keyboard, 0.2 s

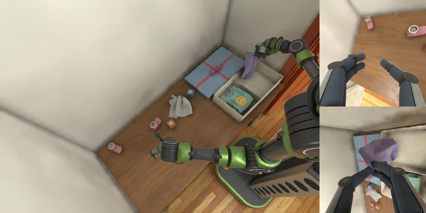R 443 990 797, -33 87 37, 60 50 -62, 0, tips 0 -5 144, 12 5 146, -12 4 146. L -170 1005 238, -60 80 3, 59 41 70, 34, tips 0 26 146, 12 -25 147, -12 -25 147. Base. Camera 1257, -13 89 43, 99 15 0

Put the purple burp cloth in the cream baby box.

R> a2 f16 w4 l1 L> x1
